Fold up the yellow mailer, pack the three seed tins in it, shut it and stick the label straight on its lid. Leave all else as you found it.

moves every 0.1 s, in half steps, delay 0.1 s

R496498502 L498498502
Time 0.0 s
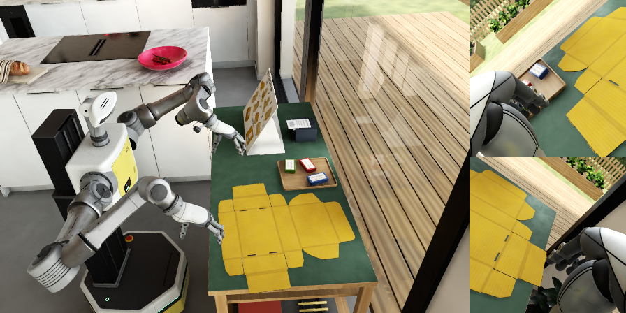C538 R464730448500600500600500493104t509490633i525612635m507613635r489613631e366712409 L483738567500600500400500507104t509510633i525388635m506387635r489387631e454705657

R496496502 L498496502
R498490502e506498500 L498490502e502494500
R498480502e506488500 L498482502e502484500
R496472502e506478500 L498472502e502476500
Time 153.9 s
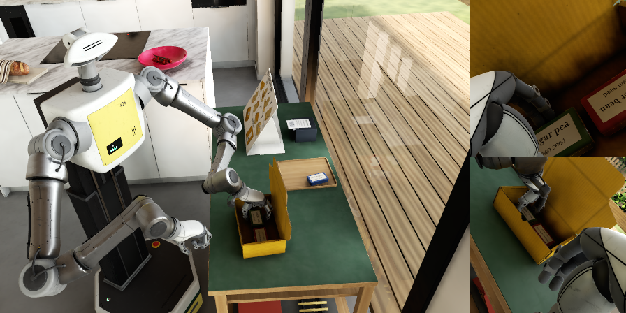C538 R457743447500600500586500551035t514525634i525576636m506576635r489543571e357720407 L511779510500600500401500487061t512489634i526411636m507411636r489455566e482727596

Lr500501503
Lr500501502
L498474501
L498430501
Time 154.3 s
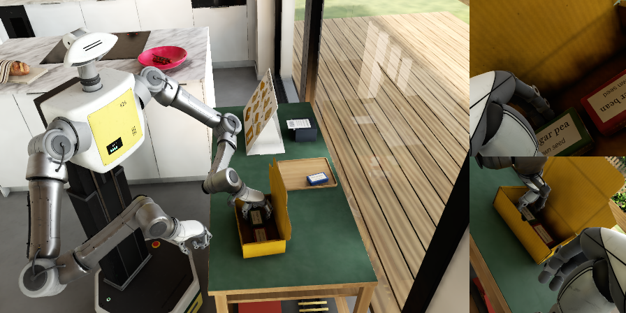C538 R457743447500600500586500551035t514525634i525576636m506576635r489543571e357720407 L511779510500600500401500487060t512488634i525411636m507411636r489456571e482727596

L499400507500504500500e529464502
L497394515500510500500e533454514
L494414531500518500500t500502500i500498500m500498500
L492450548501528502500
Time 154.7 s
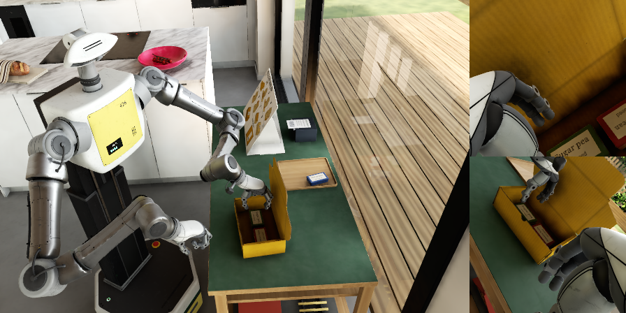C538 R457743447500600500586500551035t514525634i525576636m506576635r489543571e357720407 L510761511500600500400500491060t512488634i525411636m507411636r489457572e487721598

L490478560501536502500
L491492562500538500500
L491496562500540500500
L490500560500540500500e490452597
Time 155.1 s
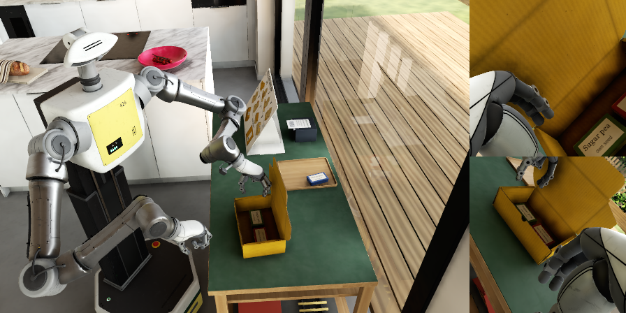C538 R457743447500600500586500551035t514525634i525576636m506576635r489543571e357720407 L509755521500600500401500511064t512489634i525409636m507409636r489457572e488713615

L490500560500538500500
L488498561501538502500
L488498561499538503500
L490498560498538501500
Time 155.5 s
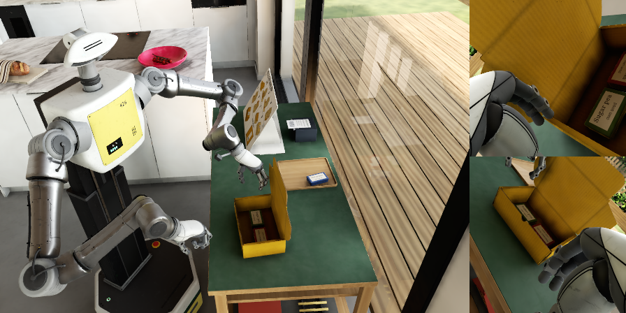C538 R457743447500600500586500551035t514525634i525576636m506576635r489543571e357720407 L507755535501600501410500543064t512489634i525409636m507409636r489457572e485703635

L490500560498538501500
L492500559498538501500
L501500559498538501500
L518502558501538502500
